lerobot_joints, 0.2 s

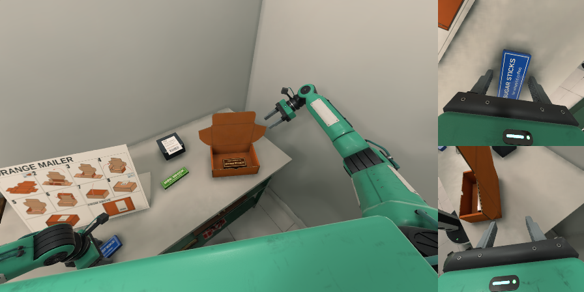R joints 53 44 -37 64 100 -92 -78, 691 -363 175, 3 70 -71, 100 -5 -1, 62. L joints 72 91 -123 137 49 -58 10, 254 397 16, 0 0 -100, -75 -67 0, 76. Torso joints 744. Base. Head -9 49. Camera 132 -11 672, 65 -10 -75, -15 -99 0
{"right_j1.pos": 52.7, "right_j2.pos": 44.5, "right_j3.pos": -36.6, "right_j4.pos": 64.1, "right_j5.pos": 99.8, "right_j6.pos": -91.5, "right_j7.pos": -78.1, "right_grip.pos": 56, "left_j1.pos": 72.3, "left_j2.pos": 91.1, "left_j3.pos": -122.5, "left_j4.pos": 137.2, "left_j5.pos": 48.5, "left_j6.pos": -58.3, "left_j7.pos": 10.0, "left_grip.pos": 69, "t1.pos": 743.9, "forward.pos": 0.0, "left.pos": 0.0, "turn_left.pos": 0.0, "pan.pos": -8.7, "tilt.pos": 48.6}

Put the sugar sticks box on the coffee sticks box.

{"right_j1.pos": 52.7, "right_j2.pos": 44.5, "right_j3.pos": -36.6, "right_j4.pos": 64.2, "right_j5.pos": 99.8, "right_j6.pos": -91.5, "right_j7.pos": -78.0, "right_grip.pos": 56, "left_j1.pos": 72.1, "left_j2.pos": 91.0, "left_j3.pos": -122.6, "left_j4.pos": 137.0, "left_j5.pos": 48.4, "left_j6.pos": -58.0, "left_j7.pos": 10.1, "left_grip.pos": 69, "t1.pos": 743.9, "forward.pos": 0.0, "left.pos": 0.0, "turn_left.pos": 0.0, "pan.pos": -8.7, "tilt.pos": 48.6}
